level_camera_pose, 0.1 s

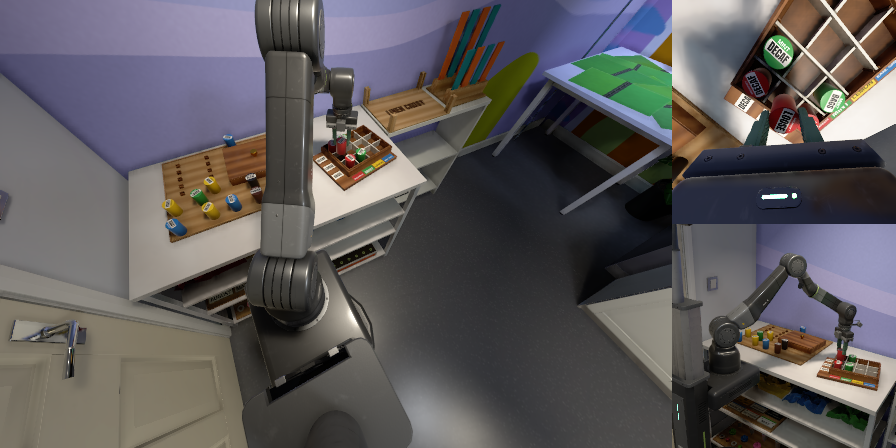R 22 603 742, 0 100 0, 99 0 -12, 40. Base. Camera 720, 0 86 51, 100 0 0
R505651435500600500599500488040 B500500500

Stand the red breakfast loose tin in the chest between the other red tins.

R506658436500600500599500488031
